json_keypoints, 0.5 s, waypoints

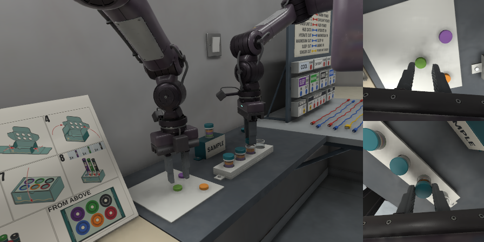R 392 -69 69, 0 0 -100, 76 -66 0, 30. L 436 208 41, 0 0 -100, -32 -95 0, 31. Base. Camera -10 601 324, 71 -67 -23, -70 -71 -9
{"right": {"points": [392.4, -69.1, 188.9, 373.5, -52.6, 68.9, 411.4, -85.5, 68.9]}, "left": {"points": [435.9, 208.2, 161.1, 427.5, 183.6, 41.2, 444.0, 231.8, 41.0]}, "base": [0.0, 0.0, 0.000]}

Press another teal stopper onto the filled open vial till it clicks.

{"right": {"points": [392.4, -70.3, 189.5, 376.8, -56.4, 69.5, 408.1, -83.6, 69.5]}, "left": {"points": [436.0, 215.2, 155.1, 428.8, 190.7, 35.1, 445.3, 238.9, 35.1]}, "base": [-0.1, -0.2, 0.000]}
